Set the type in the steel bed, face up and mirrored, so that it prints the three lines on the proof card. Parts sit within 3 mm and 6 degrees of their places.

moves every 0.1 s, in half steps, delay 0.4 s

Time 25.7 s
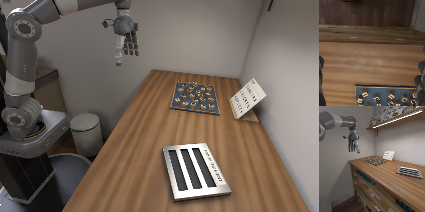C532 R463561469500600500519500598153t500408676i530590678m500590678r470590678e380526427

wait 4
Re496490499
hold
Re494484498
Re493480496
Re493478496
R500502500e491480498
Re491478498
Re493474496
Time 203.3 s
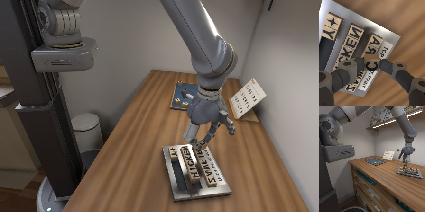C532 R540596354509599505586489549023t500476676i530610667m500522678r470610668e473463394

R494520479500510500500
R498518493
R501510498
R502504501498500499500
hold
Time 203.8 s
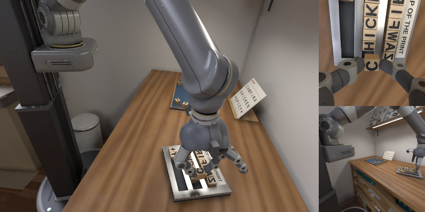C532 R534598331512599502598488516023t500476676i530610667m500522678r470610668e471469386

hold
R499508502500498500500
R499518502500496500500
R499522502500496500500
R500518503
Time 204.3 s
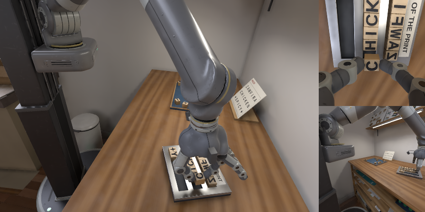C532 R534601330512599502598488515023t500476676i530610667m500522678r470610668e472471385

R497512503
R499508502
R498506499
R497506500
R497506500
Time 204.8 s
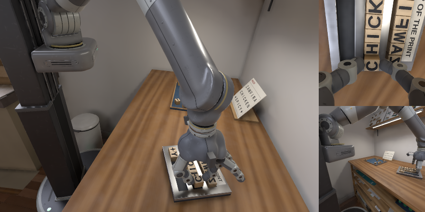C532 R534605330512599502598488517023t500476676i530610667m500522678r470610668e473473384

hold
R500502500
hold
hold
hold
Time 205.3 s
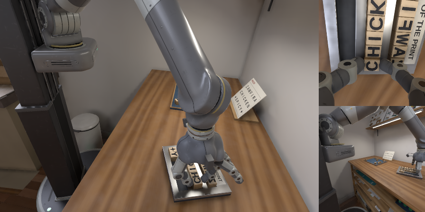C532 R534607330512599502598488517023t500476676i530610667m500522678r470610668e473474383

Rt500502499m500498499
Rt500501500m500499500
Rt500498500m500501500
Rt500497500m500502500
hold
hold
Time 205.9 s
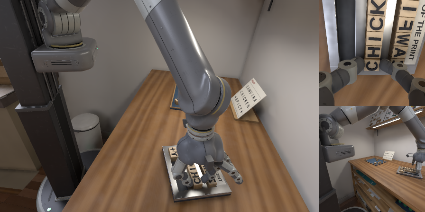C532 R534607330512599502598488517023t500476676i530610667m500522678r470610668e473474383

R500496500i500505497r500505496
R500490500i500510493r500510493
R500478500i500510493r500510493
R499464502i500509493r500509493
R501458508500498500500t500499500m500501500r500506495
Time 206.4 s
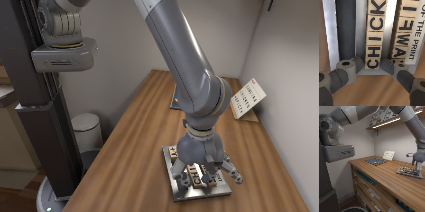C532 R534607330512599502598488517028t500474676i530610667m500524678r470610668e473474383

R506462521500492500500i500504497
R516476546500482503500
R525490578500472503500
R533498600499464502500r500501499
R535500612499458502500
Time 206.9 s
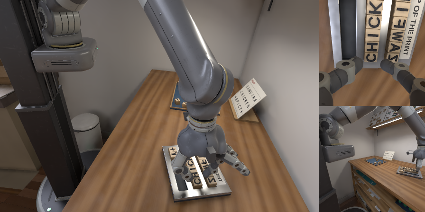C532 R534600331512599502598487518028t500473676i530622659m500524678r470622659e471470385

R537500619500456503500
R537500619500456503500
R537500619500456503500
R537500619500458500500
R538498621500458500500
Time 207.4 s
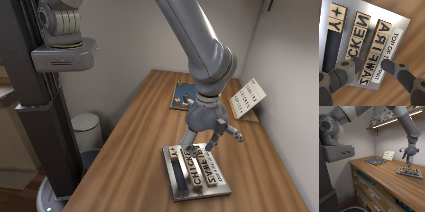C532 R541597353510599504589489545030t500472676i530625657m500525678r470624657e473463394

R537500619499456502500
R538500621499456502500
R537500619499456502500
R537500619500456500500e525510554
R537500619500458500500
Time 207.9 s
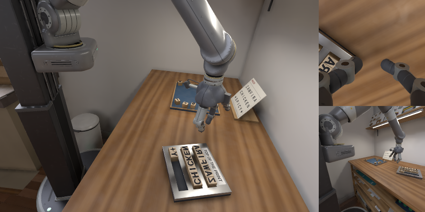C532 R551597387506600507562491578030t500472676i530624657m500525678r470624657e478461406

R538500621499458502500
R537500619499456502500
R537500619498456499500
R537500619498456499500
R538500618498456499500
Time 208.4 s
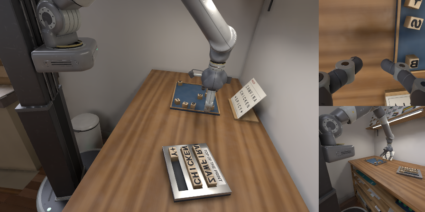C532 R561597420502600507524492597030t500472676i530624657m500525678r470624657e485463421

R537502616498458499500
R531506601498464499500
R524512579500472500500
R515520550501482498500
R507524522501492498500
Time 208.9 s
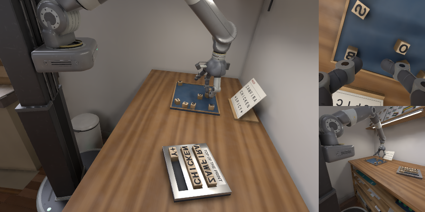C532 R572597454499600506481494598030t500472676i530624657m500525678r470624657e493472436

R502520507
R500512500
R500506500
hold
R500500500500498500500
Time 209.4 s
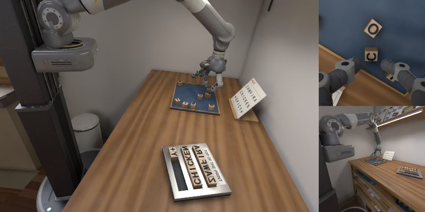C532 R577601473497600505459495591030t500472676i530624657m500525678r470625657e497482445

hold
hold
R498510499
R498520499
R501526498
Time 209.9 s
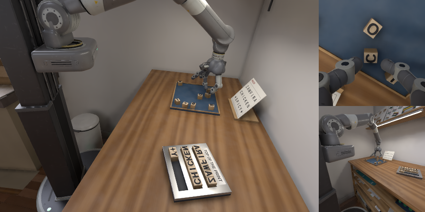C532 R577603473498600505458495591030t500472676i530624657m500525678r470625657e498483445

R500522500
R500516500
R500508500t500505500m500495500
Rt500506500
Rm500494500
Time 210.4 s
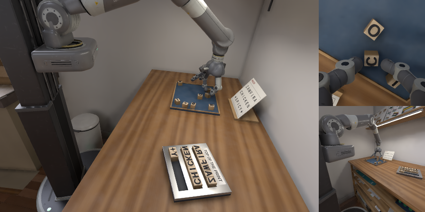C532 R577606473497600505458495591030t500472676i530624657m500525678r470625657e499486446

Rt500501499m500498499
R500498500t500502499i500498502m500495498r500496504
R500492500i500495504r500495505
R500480500t500504499i500494505m500494498r500493506
R500462500i500495504r500494505
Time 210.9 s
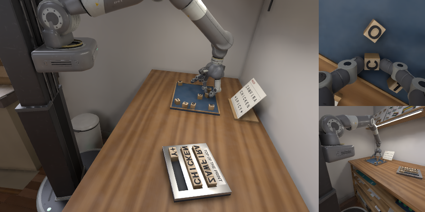C532 R577609473498600505458495591023t500476676i530624657m500522679r470625657e499487446

R500448497i500494504
R492450485500506500500t500504499i500494504r500496503
R484460470500514500500i500494504
R473478442502526501500
R461494413502536501500i500497502r500497502
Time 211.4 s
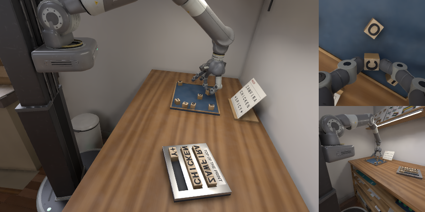C532 R578603473498600505458495591023t500476676i530619662m500521678r470617663e498484445

R451500394502544501500
R447498388502548501500
R447498388503548500500r500498501
R448500386503550500500
R446500385502550501500
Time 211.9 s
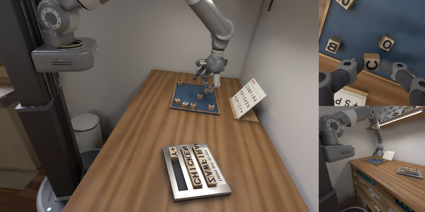C532 R570596457499600506480494598022t500476676i530612667m500522678r470613666e492471438

R445500386502548501500
R447500388502548501500
R446500385502548501500
R447500388502548501500
R447500388500548500500
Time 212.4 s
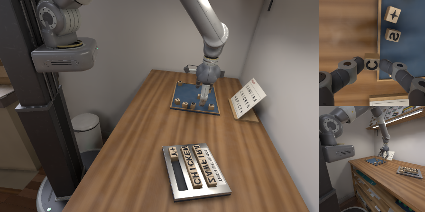C532 R555596425503600508528492596022t500476676i530611667m500522678r470611668e483459424

R447500388501548498500
R445500386501550498500
R445500386500550500500e476494466
R447500388500548500500e479498469
R450500390500548497500
